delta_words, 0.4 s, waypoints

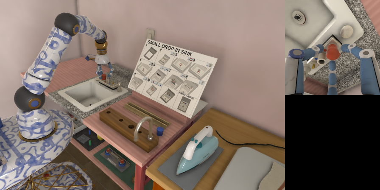R -217 547 1152, 2 100 6, 43 -6 90, 47, tips 0 -32 146, 27 16 146, -28 16 146. Base. Camera 1340, 3 51 86, 100 -6 0

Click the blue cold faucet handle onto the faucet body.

R right 27 up 45 near 39 tipaway 2 cw 6 tipright 1 close 13t500504500i495497499m505497499
